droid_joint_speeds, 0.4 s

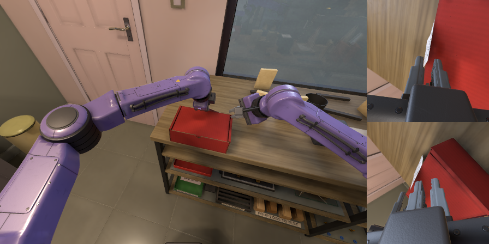R joints 72 64 117 114 -87 -73 132, 582 -201 924, 60 33 -73, -64 -35 -68, 13. L joints 99 5 87 69 -80 -75 -19, 637 -96 914, 48 -27 -83, -81 22 -54, 16. Torso joints 622. Base. Head 0 46. Camera 130 0 1339, 70 0 -72, 0 -100 0

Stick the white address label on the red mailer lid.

[0.00, 0.00, 0.00, 0.00, 0.00, 0.00, 0.00, 0.86, -0.09, -0.12, -0.05, -0.22, -0.05, 0.13, -0.13, 0.83, 0.000, 0.000, 0.000, 0.000, 0.00, 0.00]
